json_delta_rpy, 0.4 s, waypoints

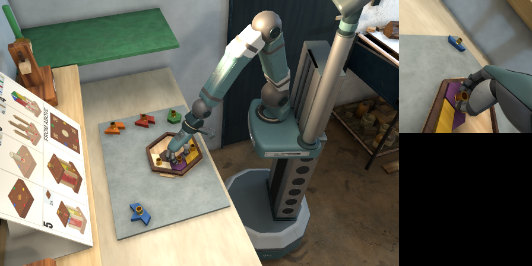R 458 220 62, 1 -3 -100, 87 49 -1, 21, tips 14 27 124, 24 63 126, 6 64 125. Base. Camera 377 1042 1058, 0 -69 -72, -100 1 -1

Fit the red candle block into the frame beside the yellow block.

{"arm": {"position": {"x": 17.2, "y": -25.3, "z": 27.2}, "rotation": {"roll": -0.1, "pitch": -0.2, "yaw": 0.3}, "grip": 0.32, "thumb": {"thumb_x": 0.1, "thumb_y": -2.8, "thumb_z": 0.0}, "index": {"index_x": 0.1, "index_y": 6.2, "index_z": 0.1}, "middle": {"middle_x": 0.0, "middle_y": 5.2, "middle_z": 0.1}}, "base": {"forward": 0.9, "left": 0.0, "turn_left": 0.0}}
